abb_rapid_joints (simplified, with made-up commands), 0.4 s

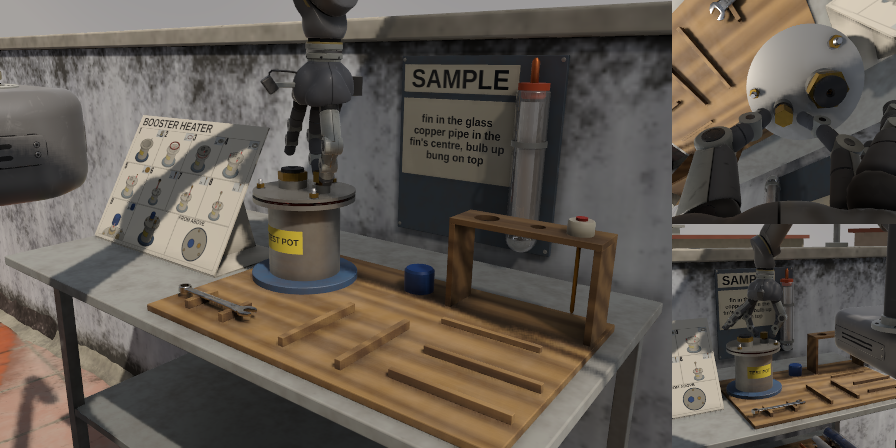R joints -16 44 1 88 -13 55 -62, 650 183 214, 0 3 -100, 47 88 3, 34, tips 0 -30 176, 30 124 157, 0 28 178, -30 125 157. Torso joints 905. Base. Camera -30 -565 385, 67 70 -26, 72 -69 0
MoveAbsJ [-15.9,43.6,0.7,88.2,-12.9,55.5,-61.5], v10, fine, tool0;
g_MoveTo 34.0;
Set_thumb [0.0,-29.6,176.0];
Set_index [30.3,124.3,156.9];
Set_middle [0.0,27.8,178.0];
Set_ring [-30.3,124.5,157.1];
Set_torso [904.6];
Set_base [0.0,0.0,0.0];

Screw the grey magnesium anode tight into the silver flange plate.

MoveAbsJ [-16.2,43.7,0.5,88.2,-12.9,55.5,-61.2], v10, fine, tool0;
g_MoveTo 21.8;
Set_thumb [0.0,-21.1,176.0];
Set_index [30.3,124.1,157.1];
Set_middle [0.0,19.8,178.0];
Set_ring [-30.3,123.9,157.5];
Set_base [0.1,0.0,0.0];
